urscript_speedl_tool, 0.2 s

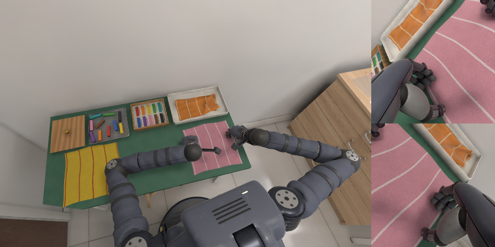R 273 905 387, 5 99 -10, -44 11 89, 46, tips 14 18 124, 21 82 126, 4 76 125, -13 76 121, -28 78 109. L 68 905 337, 1 99 -11, 1 -11 -99, 46, tips 15 -18 124, 20 -81 125, 4 -77 125, -13 -76 122, -28 -78 109. Base. Camera 924, 3 88 47, 100 -3 0

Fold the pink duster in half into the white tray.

speedl(in_tool([0.004, -0.020, 0.002, 0.00, 0.00, 0.00]), a=5) # right
rq_move(143) # right
set_thumb([0.000, 0.000, 0.000]) # right
set_index([0.002, -0.013, -0.004]) # right
set_middle([0.000, 0.000, 0.000]) # right
set_ring([0.000, 0.000, 0.000]) # right
set_little([0.000, 0.000, 0.000]) # right
speedl(in_tool([0.006, 0.017, 0.002, 0.00, 0.00, 0.00]), a=5) # left
rq_move(143) # left
set_thumb([0.000, 0.000, 0.000]) # left
set_index([0.002, 0.009, 0.000]) # left
set_middle([0.005, 0.002, -0.001]) # left
set_ring([0.000, 0.000, 0.000]) # left
set_little([0.000, 0.000, 0.000]) # left
set_base([0.000, 0.000, 0.00])
